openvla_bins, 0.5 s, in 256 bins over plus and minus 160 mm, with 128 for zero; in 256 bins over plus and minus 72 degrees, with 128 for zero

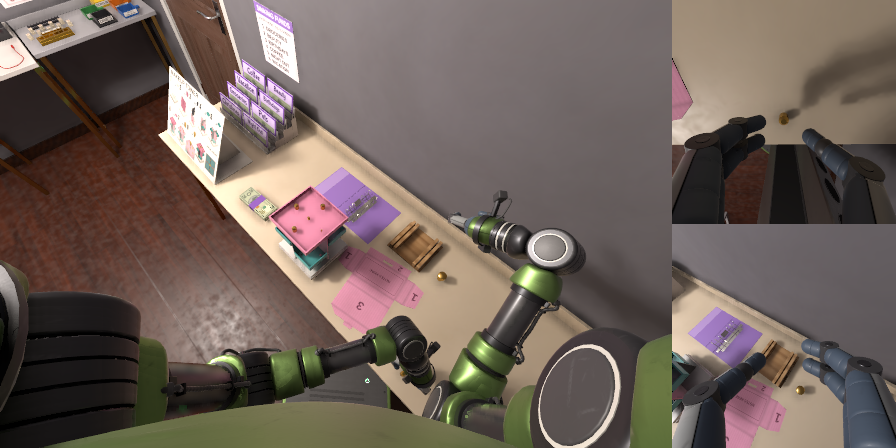R 334 -16 722, 11 -25 96, 99 14 -7, 39, tips 0 -29 145, 12 27 147, -12 28 147. L 199 414 809, 1 50 86, 62 67 -40, 40, tips 0 29 146, 12 -28 147, -12 -28 147. Base. Camera 971, 0 -50 -87

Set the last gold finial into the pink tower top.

128 128 128 128 128 128 79 128 128 128 128 128 128 128 128 128 126 143 151 128 128 128 66 128 125 128 128 130 128 128 130 128 128 128 128
